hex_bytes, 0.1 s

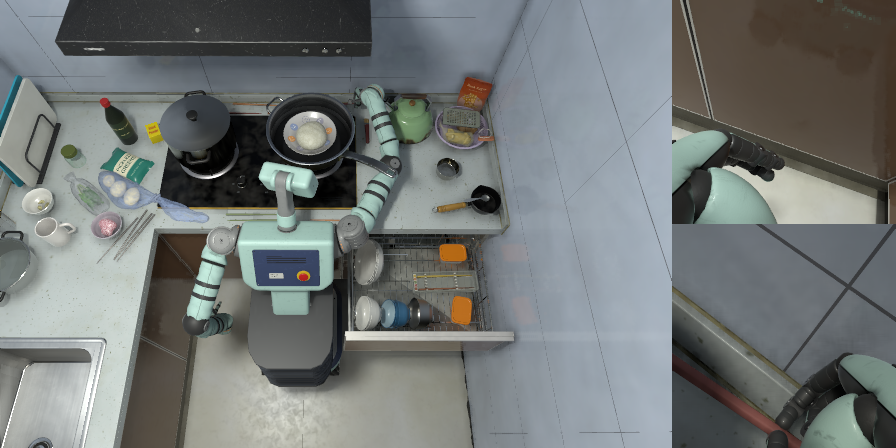R 86 1545 1296, -25 97 2, -5 -3 100, 0, tips 15 31 90, 15 47 92, 5 37 56. L -555 2041 519, -8 61 79, 70 -53 48, 81, tips 13 10 103, 18 -89 104, 3 -89 105. Base. Camera 2390, 0 91 42, 100 0 0

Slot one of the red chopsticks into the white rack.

8237D271D8017CD7A7FFF800800800800800800800800800800800800800800800000800800800800800800800800800800800800
